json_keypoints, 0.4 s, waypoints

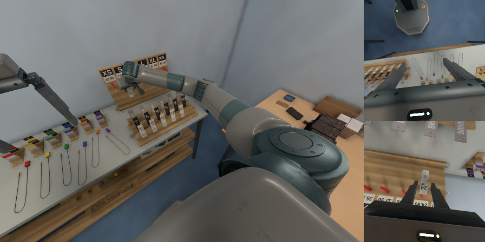R 843 -174 179, 71 0 -71, 0 100 0, 44. L 473 132 372, 0 0 -100, 0 100 0, 128. Base. Camera 120 -46 621, 53 -39 -75, -60 -80 0
{"right": {"points": [757.9, -174.1, 264.2, 842.8, -206.5, 179.4, 842.8, -142.0, 179.3]}, "left": {"points": [473.5, 131.5, 492.4, 473.1, 205.6, 372.4, 473.2, 57.6, 372.4]}, "base": [0.0, 0.0, 0.000]}

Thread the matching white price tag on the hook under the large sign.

{"right": {"points": [661.6, -201.3, 258.3, 746.3, -234.3, 173.5, 746.4, -169.3, 173.2]}, "left": {"points": [473.1, 130.8, 492.6, 472.9, 204.9, 372.6, 473.0, 56.9, 372.5]}, "base": [0.5, -0.2, 0.000]}
